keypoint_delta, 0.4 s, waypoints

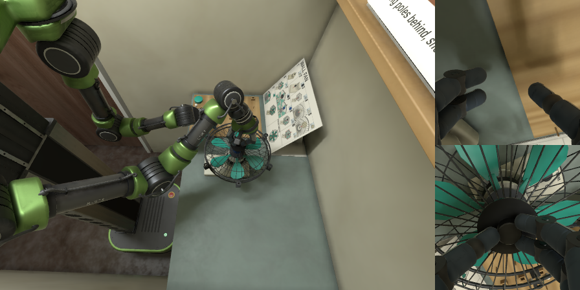R 87 640 393, -6 100 2, -95 -6 31, 14, tips 0 -16 144, 12 15 146, -12 14 147. L -26 817 565, 34 94 0, 38 -14 91, 40, tips 0 29 146, 12 -28 147, -12 -28 146. Base. Camera 877, 0 86 51, 100 0 0

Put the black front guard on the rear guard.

R500505501486500505512501496t500518492i500483493m500484494 L500500500498501496501499504t500499499i500500500m500500500 B500500500
